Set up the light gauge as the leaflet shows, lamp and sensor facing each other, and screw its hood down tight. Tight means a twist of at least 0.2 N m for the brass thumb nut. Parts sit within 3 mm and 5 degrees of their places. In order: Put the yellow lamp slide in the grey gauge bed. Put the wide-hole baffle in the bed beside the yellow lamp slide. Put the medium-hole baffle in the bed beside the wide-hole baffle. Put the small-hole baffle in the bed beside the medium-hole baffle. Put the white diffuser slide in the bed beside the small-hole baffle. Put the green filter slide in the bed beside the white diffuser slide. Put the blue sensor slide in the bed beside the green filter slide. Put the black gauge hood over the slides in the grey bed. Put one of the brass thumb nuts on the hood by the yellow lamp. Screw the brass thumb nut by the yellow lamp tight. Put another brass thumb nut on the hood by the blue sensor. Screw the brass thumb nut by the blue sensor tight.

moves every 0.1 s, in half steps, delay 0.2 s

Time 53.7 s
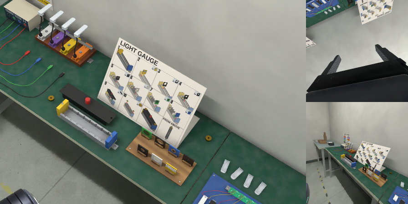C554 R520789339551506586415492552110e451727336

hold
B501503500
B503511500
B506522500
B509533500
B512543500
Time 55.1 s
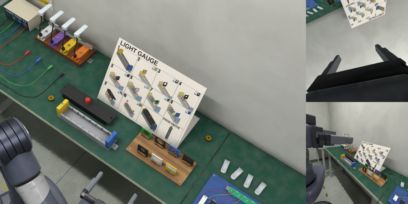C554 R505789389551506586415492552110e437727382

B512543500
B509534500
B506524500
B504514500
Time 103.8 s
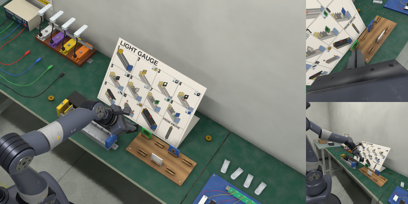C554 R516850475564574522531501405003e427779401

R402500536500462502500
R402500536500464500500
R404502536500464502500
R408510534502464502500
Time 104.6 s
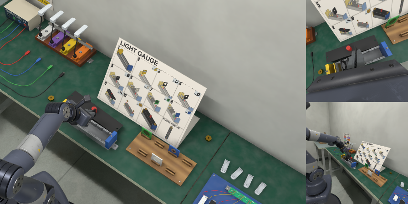C554 R473853490542574553578501437003e424782383

R498530502500496500500
R500514500
hold
hold
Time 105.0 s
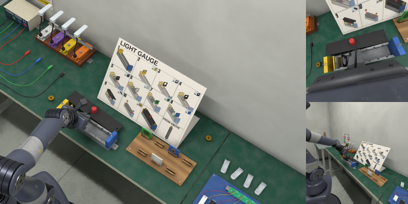C554 R471861491538574555581501442003e425782386

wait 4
R502500500
hold
R502500500
hold
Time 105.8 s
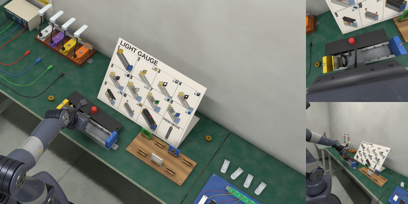C554 R471861491538574555581501442003e425781386

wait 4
R500508498
R500514496
R502516496
R502516498500500502500
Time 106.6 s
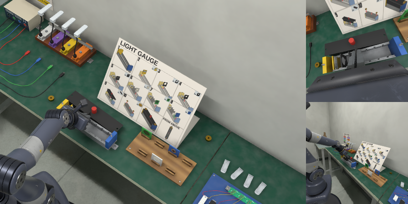C554 R471862491538574555581501442003e425781387

R500516500
R500516500
R500518500
R500518498
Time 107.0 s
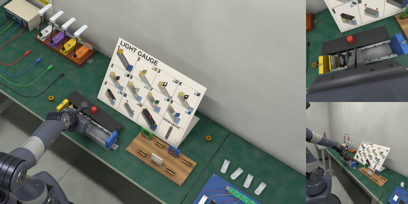C554 R471866491538575555581501442003e426781389

R500516498
R500512498
R500506500
hold
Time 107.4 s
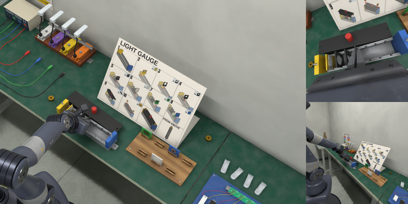C554 R471869491538575555581501442003e426780391

hold
R502502500500500500510
hold
hold
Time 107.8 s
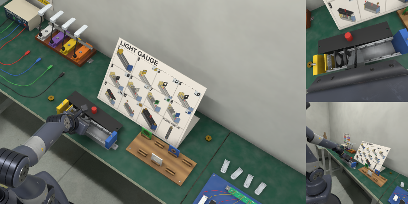C554 R471870491538574555581501442004e427780391

R500498498
hold
hold
hold
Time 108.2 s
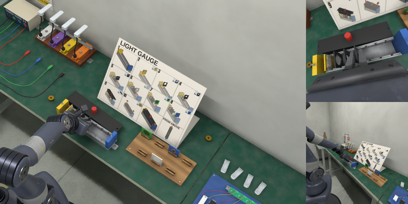C554 R471870491538575555581501442013e427780391

R500472500
R502444498500502500500
R513436493500512500500
R525442489500524500500
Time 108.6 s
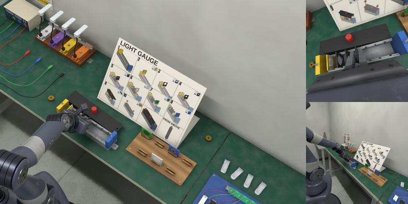C554 R471866491538574555581501442013e426781390

R540460480498532502500
R555482474498536502510
R563496471500538500500
R564500469500538500500
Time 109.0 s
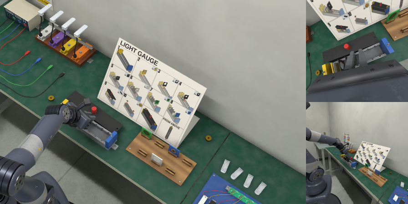C554 R478856488547575546569501428015e425782385

R562500468498538500500
R562502468498538502500
R562502468500538502500
R560502468500538500500
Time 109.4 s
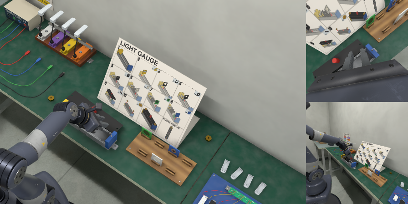C554 R493856480558576529543501410023e425780392

R560502468498538500500
R560502468498538502500
R558502468500538502500
R558502468500538500500
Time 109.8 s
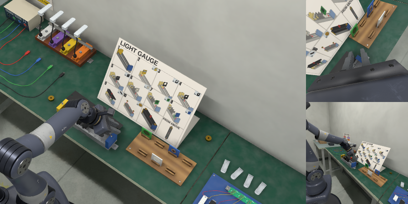C554 R505856474562577513519501402023e427779398

R558502466500538500500
R556502468500538500500
R556502468500538500500
R558502468500536502500
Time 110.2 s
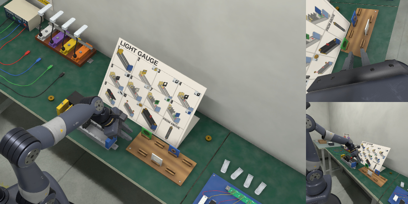C554 R517857468563578495491501400023e432779407

R558502466500538502500
R554502468500538500500
R552506469500536500500
R545508473500532500500
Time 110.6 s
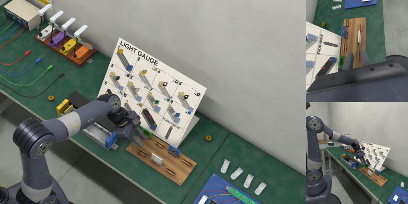C554 R531858460557579476459501409023e443780418

R530512479500524500500
R518514486500516500500
R507510493500508500500
hold
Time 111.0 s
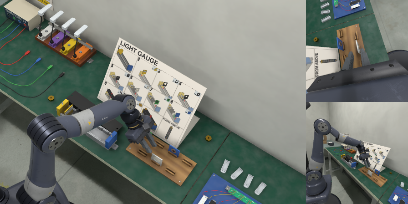C554 R538861455550579465443501418023e450782423

hold
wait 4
R498498498
hold
hold
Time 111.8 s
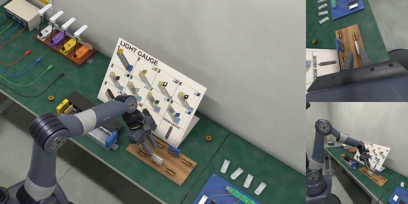C554 R538861455550579465442500418023e450782423

hold
R509516491
R520530484
R524536480
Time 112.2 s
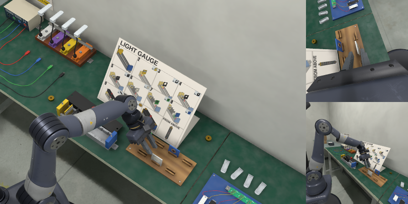C554 R539862454550579465442500418023e451782423

R520532482
R516526486
R511518489
hold
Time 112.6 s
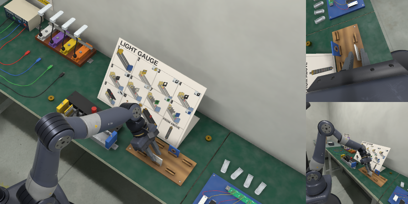C554 R543869451550579465442500418023e454783425

hold
hold
R500500500500500500476
hold
hold
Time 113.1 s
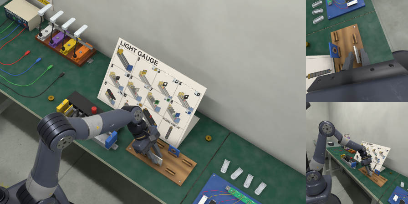C554 R544870450550579465442500419023e456784425

hold
hold
hold
hold
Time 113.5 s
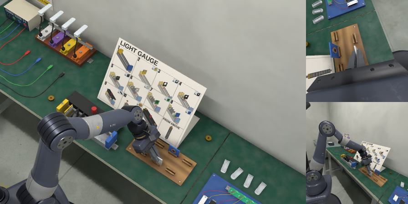C554 R544870450550579465442500419003e456784425

hold
R500474498
R500450498500498500500
R498436500502486500500
R496434504500474500500
R485436510500468500500
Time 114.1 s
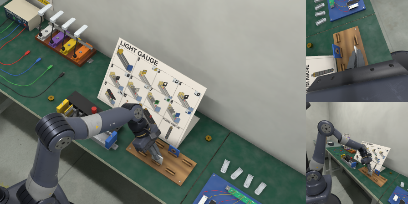C554 R544865450550579465443500418003e454783424

R472446519500464500500
R455464525500464500500
R444482530500464500500
R440494532500464500500
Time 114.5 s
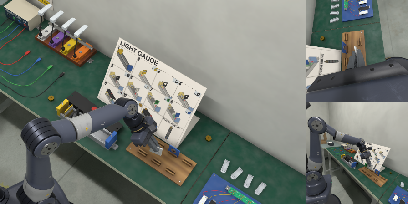C554 R541852453557579478463501407003e444780416

R440500534500464500500
R440500534500464500500
R438500534502464502500
R436500531502464502500
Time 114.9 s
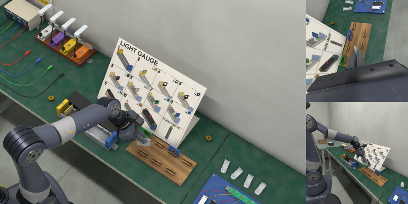C554 R528850460561579493489500401003e433779408

R438500532500464500500
R436500533500464500500
R436500533500464502500
R438500534500462502500
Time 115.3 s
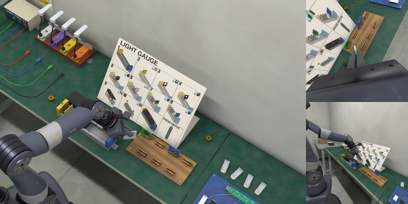C554 R515850467561579510516500401003e426779400

R438500534502462500500
R436500533502464500500
R434500533500464502500
R436502531500464502500
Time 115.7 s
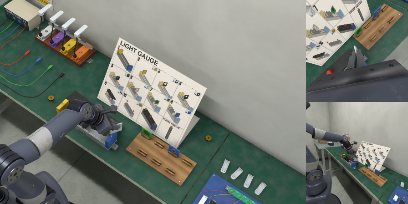C554 R501850475556579527543500410003e422781392

R436504531500464500500
R438512532500464500500
R443524528500464502500
R462536518502470502500
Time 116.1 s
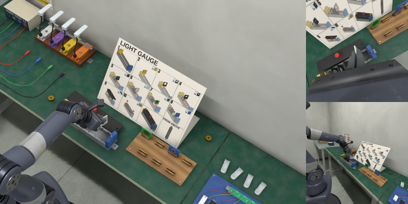C554 R485850483546579542568500426003e421782385

R483544508502478502500
R496540502
R500528500500496500500
R500514500
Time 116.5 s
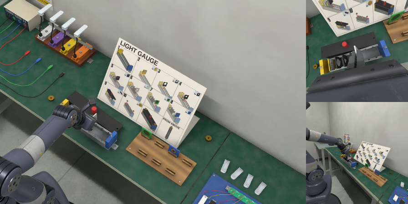C554 R478858486535579551581501441003e421782387

hold
R500500498
hold
hold
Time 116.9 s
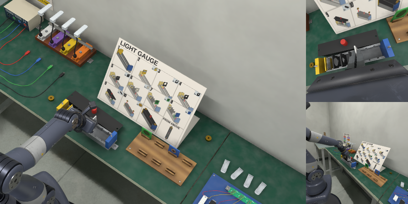C554 R478861486535579551581501442003e422781387

hold
hold
hold
R502500500
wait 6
R502506500498500502500
R502514500
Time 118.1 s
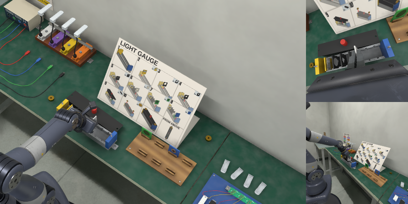C554 R478861487535579551581501442003e422781388

R502518498498500502500
R500516498
R500514500
R500516500
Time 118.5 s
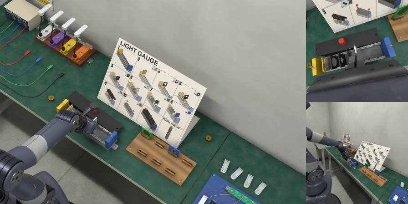C554 R478864486534580550581501442003e423781389

R500518498
R500520498
R500516500
R500510500
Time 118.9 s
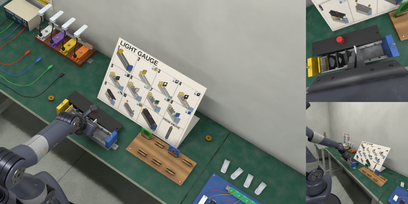C554 R478868486534580550581501442003e424781391

R502504498
hold
hold
hold
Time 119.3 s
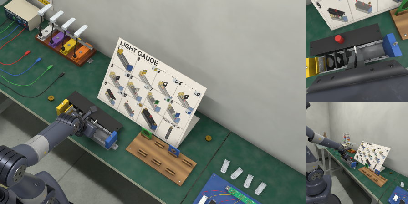C554 R478870487534580550581501442003e424780392

R500502500498500500510
hold
R502502500500500500500
hold
hold
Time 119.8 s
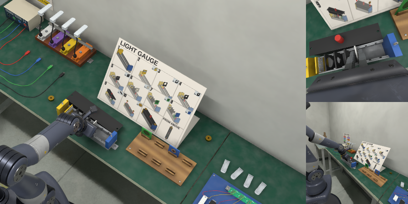C554 R478870487534580549581501442013e425780393

R500498498
hold
hold
hold
R500474500
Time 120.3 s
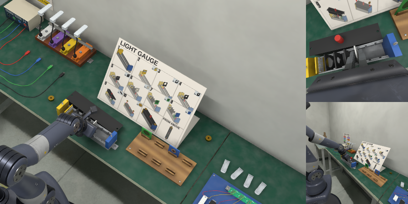C554 R478870487534580550581501442013e424780393

R502448500500502500500
R508442499500512500500
R514450500500524500500
R526460499500532500500
